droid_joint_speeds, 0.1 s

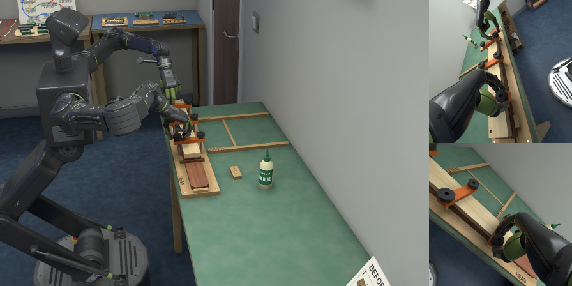R joints 120 55 -112 135 68 -69 77, 406 -162 102, 0 0 -100, 99 15 0, 37, tips 15 20 124, 24 73 125, 6 72 125, -10 40 66, -21 39 60. L joints 106 61 -100 115 115 -57 -28, 407 160 102, 0 1 -100, -22 97 1, 24, tips 16 -27 124, 24 -66 125, 6 -66 125, -10 -43 56, -22 -42 51. Torso joints 339. Base. Camera 235 -1685 916, 17 86 -48, 98 -20 0

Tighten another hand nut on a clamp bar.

[0.00, 0.00, 0.00, 0.00, 0.00, 0.00, 0.00, 0.61, 0.000, 0.000, 0.000, 0.000, 0.000, 0.000, 0.000, 0.000, 0.000, 0.000, 0.000, 0.000, 0.000, 0.000, 0.000, -0.37, -0.60, 0.37, -0.89, 0.76, -1.26, -2.19, 0.91, 0.000, 0.000, 0.000, 0.000, 0.000, 0.000, 0.000, 0.000, 0.000, 0.000, 0.000, 0.000, 0.000, 0.000, 0.000, 0.000, 0.000, 0.000, 0.00]
